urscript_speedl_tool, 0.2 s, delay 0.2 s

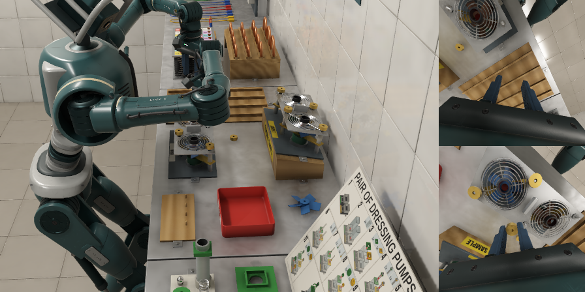R -24 806 1549, 1 100 -1, -78 1 63, 23. L -93 765 1785, -1 100 1, -75 -1 67, 42. Base. Camera 942, 0 51 86, 100 0 0

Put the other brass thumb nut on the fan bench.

speedl(in_tool([-0.009, -0.244, 0.058, -0.01, -0.03, 1.02]), a=5) # right
rq_move(255) # right
speedl(in_tool([0.180, -0.180, 0.005, 0.00, 0.00, 0.00]), a=5) # left
rq_move(159) # left
set_base([0.000, 0.000, 0.00])
